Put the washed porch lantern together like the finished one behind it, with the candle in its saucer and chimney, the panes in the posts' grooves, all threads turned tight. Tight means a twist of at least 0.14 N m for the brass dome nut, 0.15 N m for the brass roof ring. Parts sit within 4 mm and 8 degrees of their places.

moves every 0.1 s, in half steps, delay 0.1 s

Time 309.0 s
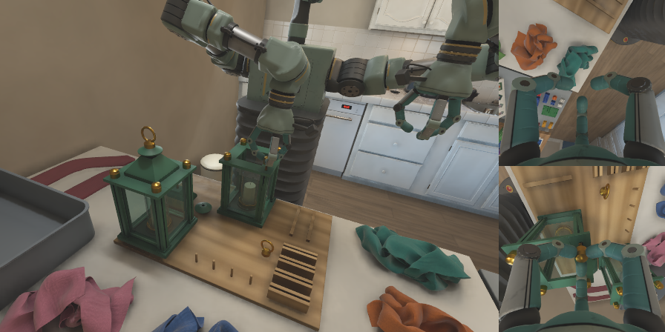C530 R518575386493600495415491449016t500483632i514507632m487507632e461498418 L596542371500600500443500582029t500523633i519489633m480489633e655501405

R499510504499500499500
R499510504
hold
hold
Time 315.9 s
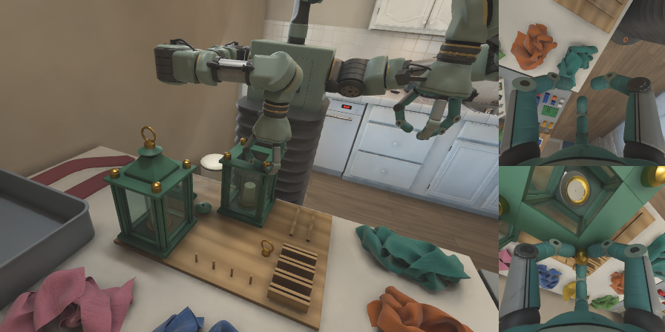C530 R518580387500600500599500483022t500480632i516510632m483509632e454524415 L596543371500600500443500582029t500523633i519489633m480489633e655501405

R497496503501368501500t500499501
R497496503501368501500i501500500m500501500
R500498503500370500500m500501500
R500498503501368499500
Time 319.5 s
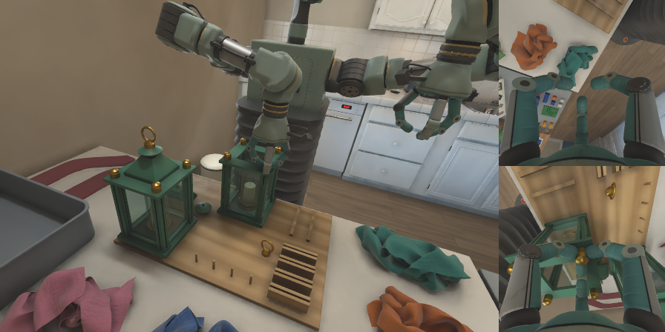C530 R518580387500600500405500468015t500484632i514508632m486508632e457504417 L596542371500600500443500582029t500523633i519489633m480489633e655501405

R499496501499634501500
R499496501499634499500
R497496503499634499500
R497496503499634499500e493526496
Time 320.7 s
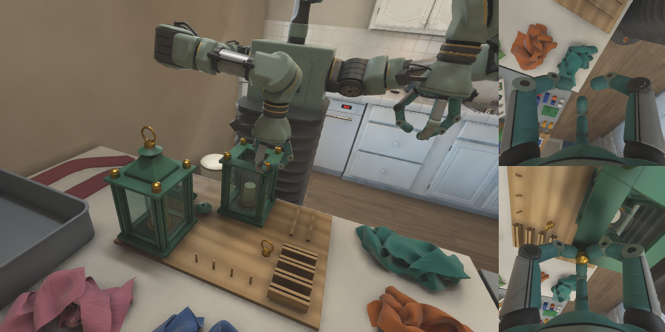C530 R518580387500600500566500575015t500484632i514508632m486507632e454517416 L596543371500600500443500582029t500523633i519489633m480489633e655501405

R499496504500634500500
R499496504500634500500
R499496504500634500500
R500496503500632500500t500505497i492497495
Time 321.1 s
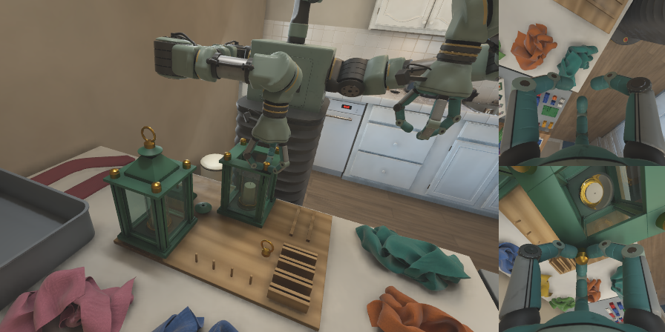C530 R518580387500600500599500511015t500484632i514508632m486507632e454522415 L596542371500600500443500582029t500523633i519489633m480489633e655501405

R500496503500626500500
R500496503500586500500
R500496503500544500500
Rt500504498i493498496m505496497
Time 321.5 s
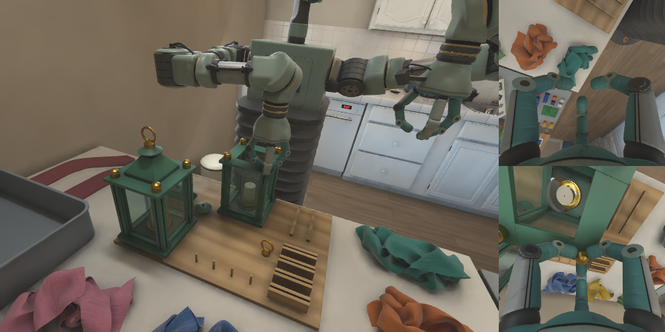C530 R518580387500600500580500441015t500484632i514508632m486507632e454527415 L596542371500600500443500582029t500523633i519489633m480489633e655501405

Rt500503498i494499497m504497498
hold
Rt500503498i496499497m504498498
R499496504499502501500t500501499i499499499m502499499
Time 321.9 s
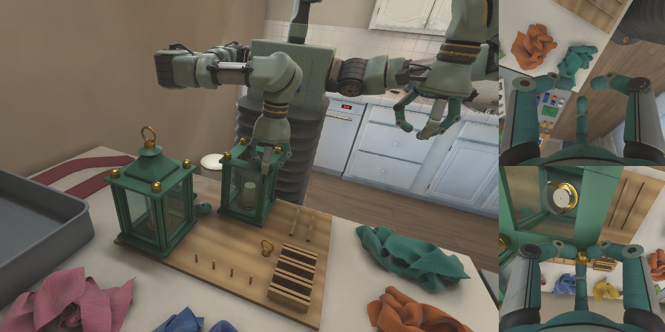C530 R518580387500600500577500436016t500484632i513508632m486507632e455527415 L596542371500600500443500582029t500523633i519489633m480489633e655501405

R499496504499506501500t500499500i501500500m500501500
R500496503500502500500t500498500i502501500m498501500
R500498503500488500500t500497500i503502500m497502500
R499498504500448500500
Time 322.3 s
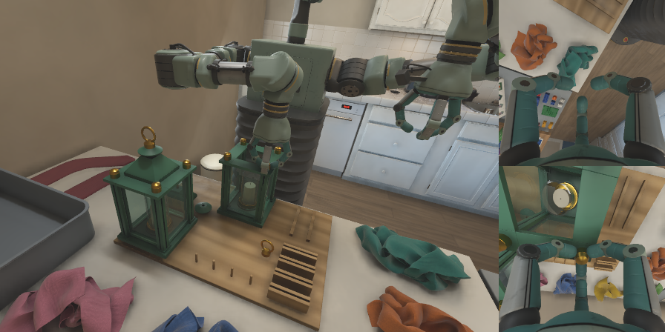C530 R518580387500600500576500435019t500482632i515509633m484508633e455527415 L596543371500600500443500582029t500523633i519489633m480489633e655501405

R497498503500406500500
R497498503500378500500
R497496503500370500500m500501500
R499496504500368500500t500499500
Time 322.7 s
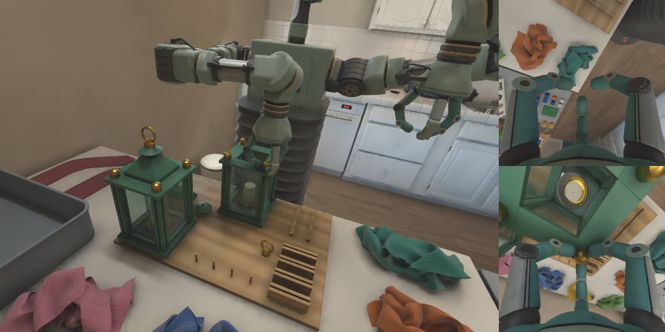C530 R518580387500600500599500487024t500480632i517510633m482509633e454522415 L596542371500600500443500582029t500523633i519489633m480489633e655501405

R499498504500368500500
R499498501500366500500
R499498501500366500500i501500500
R499496501500366500500
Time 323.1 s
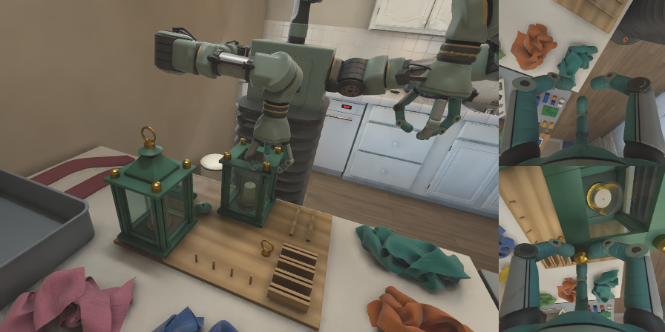C530 R518580387500600499576500565024t500479632i517510633m483510633e455516416 L596542371500600500443500582029t500523633i519489633m480489633e655501405

R499498504501366501500
R499496504500366500500e508484500
R499498504500368500500
R499498504500368500500
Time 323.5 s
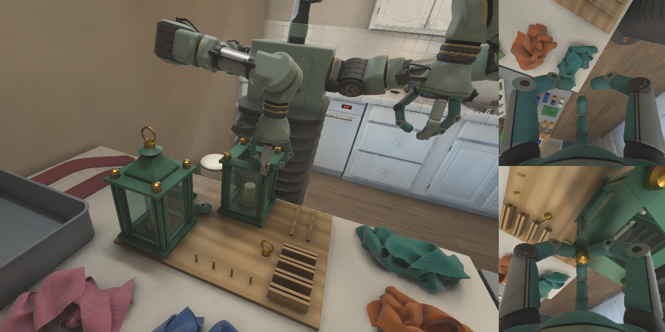C530 R518580387500600500513500599025t500479632i518510633m483510633e455512416 L596542371500600500443500582029t500523633i519489633m480489633e655501405

R497498503500366500500
R499496501500366500500
R499496501500366500500
R500496503500366500500
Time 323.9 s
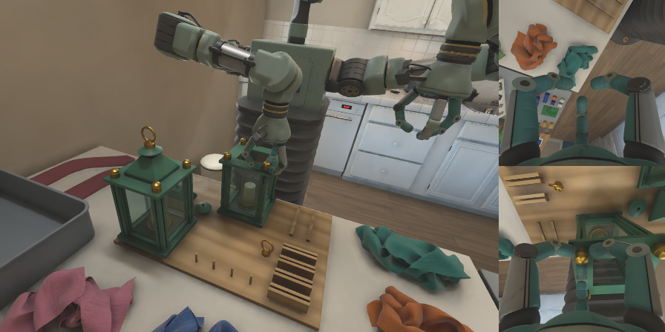C530 R518580387500600500428500569025t500479632i518510633m483510633e456508417 L596542371500600500443500582029t500523633i519489633m480489633e655501405

R499498504501366501500
R499498504500366500500
R497498503500368500500
R497496503501368499500
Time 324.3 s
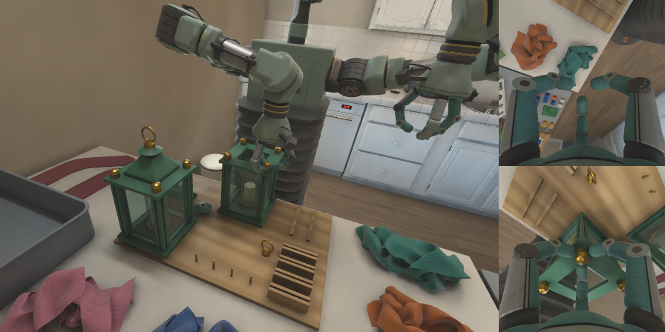C530 R518580387500600500400500503025t500479632i518510633m483510633e457505417 L596542371500600500443500582029t500523633i519489633m480489633e655501405

R497498503500366500500
R499498501500366500500
R500498503500366500500
R500498503500366500500
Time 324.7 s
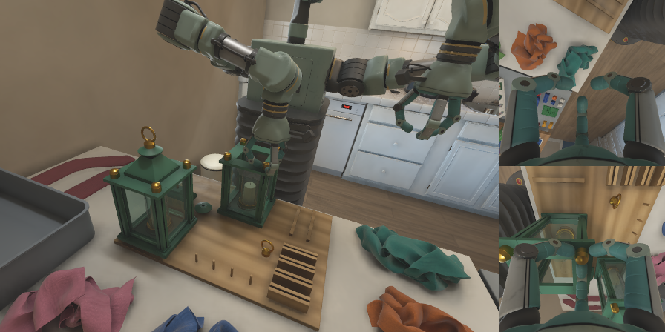C530 R518580387500600500438500421025t500479632i518510633m483510633e458502418 L596542371500600500443500582029t500523633i519489633m480489633e655501405

R499498504501366501500t500504500i496498500m504498500
R499496504500366500500t500505500m505497500
R499496501500374500500i496497500
R497498503500414500500t500504501i495497500m501500500
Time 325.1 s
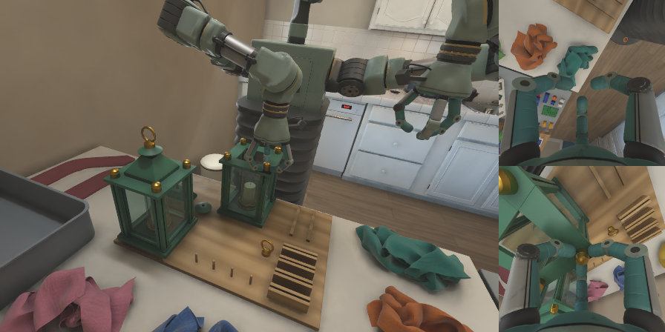C530 R518580387500600500507500400019t500482632i516509633m485509633e459500418 L596542371500600500443500582029t500523633i519489633m480489633e655501405

R500498503500464500500t500500499i498499499m503499498
R500498503500534500500t500502498i496497496m506498496
R500498503500588500500t500503497i495496495m508496495
R499498504500622500500m507496496
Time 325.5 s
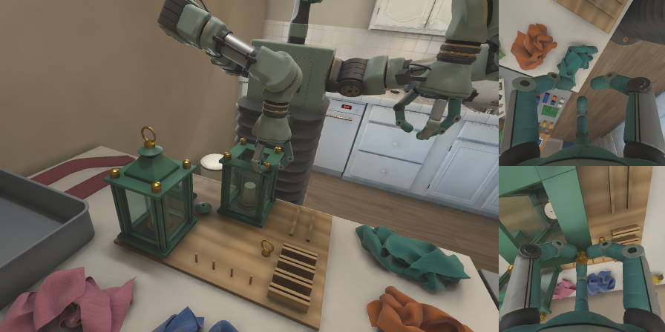C530 R518580386500600500529500404016t500483632i514508632m486508633e459500418 L596542371500600500443500582029t500523633i519489633m480489633e655501405

R499496504500632500500e496518496
R499496504500634500500i494497497m506496496
R500496503499634499500t500504497i493497496m506495495
R500496503497634500500t500505497m507495495
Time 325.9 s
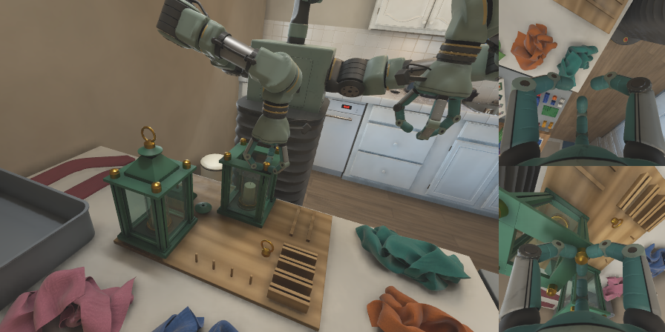C530 R518580386500600500450500413016t500484632i514508632m487508633e458503418 L596543371500600500443500582029t500523633i519489633m480489633e655501405

R500496503499634501500
R500496503500634500500i493496495m507495495
R500496503500634500500
R500496503499634499500
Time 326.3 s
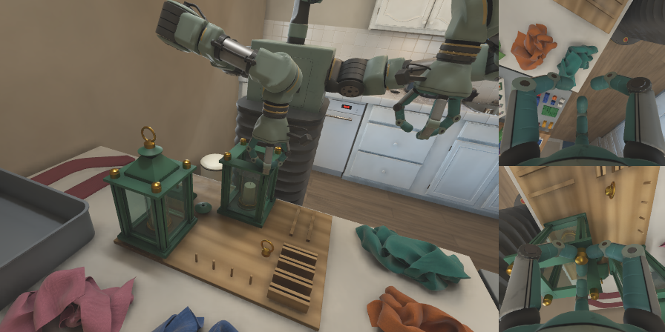C530 R518580387500600500405500469015t500484632i514508632m487508632e458504417 L596542371500600500443500582029t500523633i519489633m480489633e655501405

R500496503497634500500
R500496503497634500500
R499496501500634500500e497526494
R499496501500634500500
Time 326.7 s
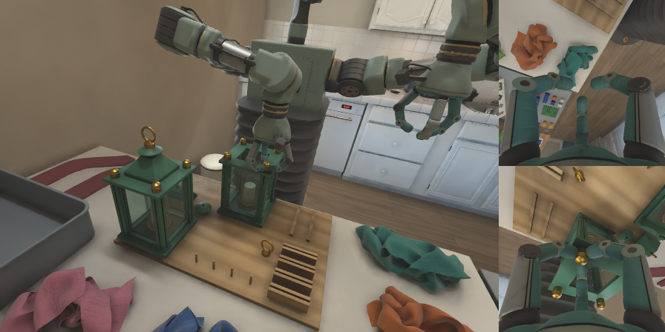C530 R518580387500600500413500549015t500484632i514508632m487508632e457507417 L596542371500600500443500582029t500523633i519489633m480489633e655501405

R499496501500634500500
R499496501499634501500
R499496501499634501500
R499496501497634500500
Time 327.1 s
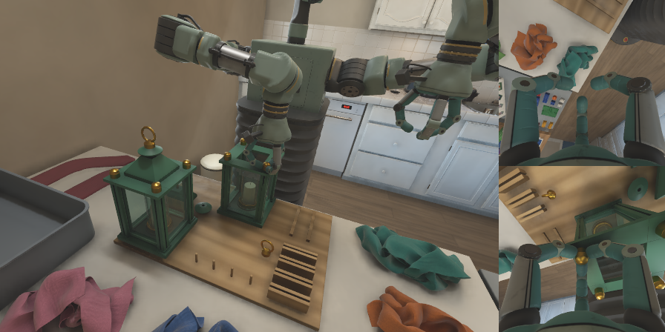C530 R518580387500600500489500599015t500484632i514508632m487508632e456512416 L596542371500600500443500582029t500523633i519489633m480489633e655501405

R499496501499634499500
R499496501499634499500m506494495
R499496501500634500500
R497496503500634500500
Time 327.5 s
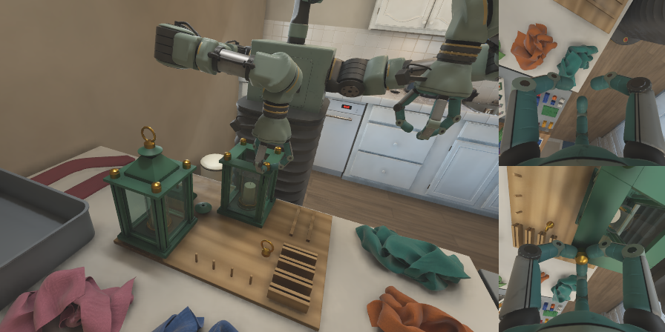C530 R519580387500600500566500575015t500484632i514508632m487507632e455516416 L596542371500600500443500582029t500523633i519489633m480489633e655501405

R497496503500634500500
R497496503500634500500e497538497
R497496503500634500500
R497496503500634500500
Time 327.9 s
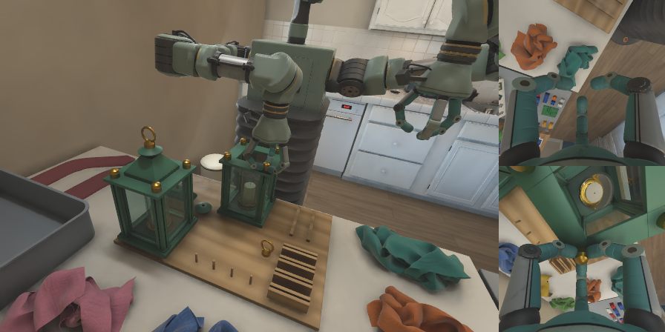C530 R519581386500600500599500511015t500484632i514508632m486507632e454521415 L596543371500600500443500582029t500523633i519489633m480489633e655501405

R499496504500626500500
R499496504500586500500
R499496504500542500500
hold
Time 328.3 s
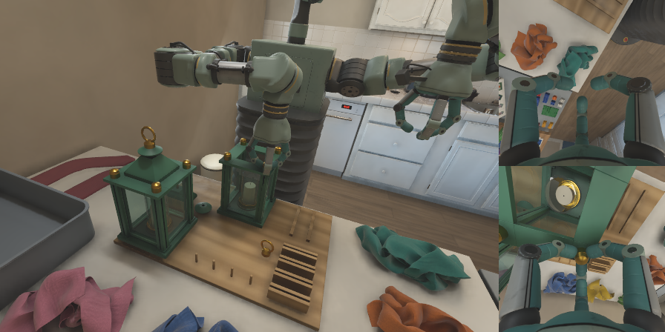C530 R518581386500600500580500440015t500484632i514508632m486507632e454527415 L596542371500600500443500582029t500523633i519489633m480489633e655501405

Rt500504497i494497497m505495497
Rt500503497i496498497m504496497
R499496504500500500500t500503498i497498498m503497498
R499496504500504500500t500501499i499499499m501499499
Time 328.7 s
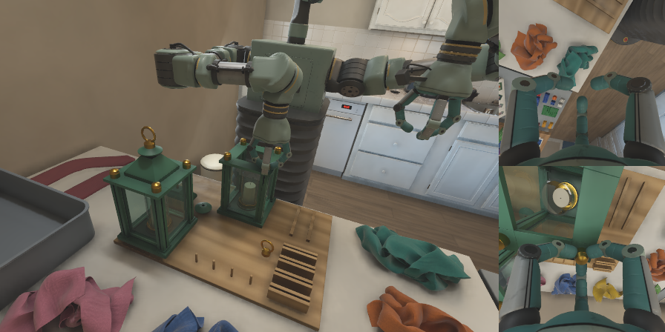C530 R518581386500600500577500436016t500484632i514508632m486507633e454527415 L596542371500600500443500582029t500523633i519489633m480489633e655501405

R499496504500506500500t500499500i501500500m500501500
R499496504500502500500t500498500i502501500m499501500
R499498504500490500500t500497500i503502500m497501500
R499498504500452500500
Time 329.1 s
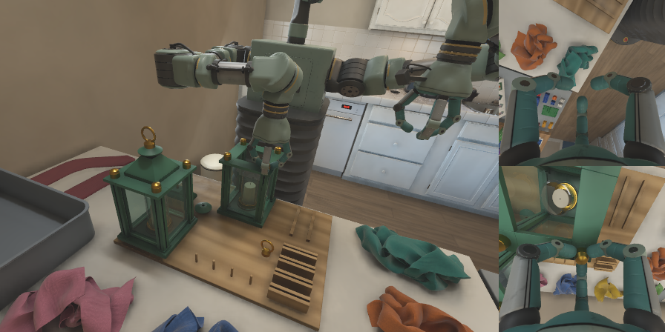C530 R518580386500600500575500434019t500482632i515508633m485508633e454527415 L596542371500600500443500582029t500523633i519489633m480489633e655501405

R499498504500412500500m498500499
R499496501499386499500
R499498501500378500500m499501500
R499498501500376500500
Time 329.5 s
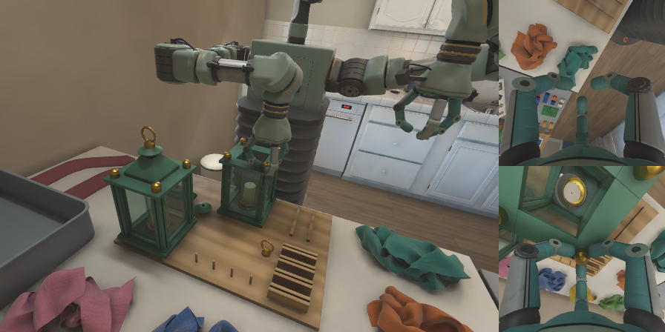C530 R518580387500600500598500482024t500480632i517510632m483509632e454522415 L596542371500600500443500582029t500523633i519489633m480489633e655501405

R499498501500374500500
R499496504500374500500m500501500
R499496504500376500500
R499498504500376500500
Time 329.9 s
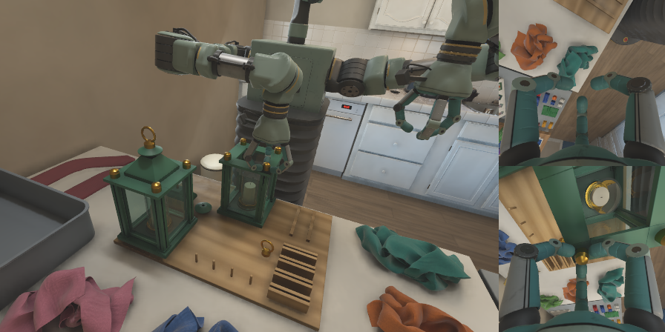C530 R518580387500600500582500557024t500480632i517510632m482510633e455516416 L596543371500600500443500582029t500523633i519489633m480489633e655501405

R499498501500376500500
R499498501500374500500
R499498501500376500500
R499498504501376499500
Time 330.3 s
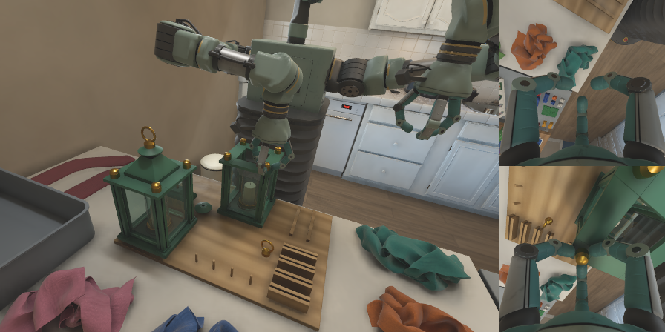C530 R518580386500600500518500598024t500480632i517510632m482510633e456512416 L596542371500600500443500582029t500523633i519489633m480489633e655501405

R499496504501376499500
R499496504500374500500
R499496504500374500500
R499498504500374500500
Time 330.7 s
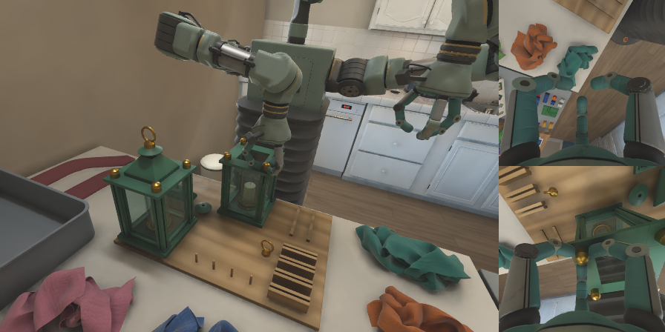C530 R518580387500600500443500582024t500480632i517510632m482510633e456508417 L596542371500600500443500582029t500523633i519489633m480489633e655501405

R499498501500376500500
R499498501500376500500e503496500
R497498503500376500500
R497496503500376500500
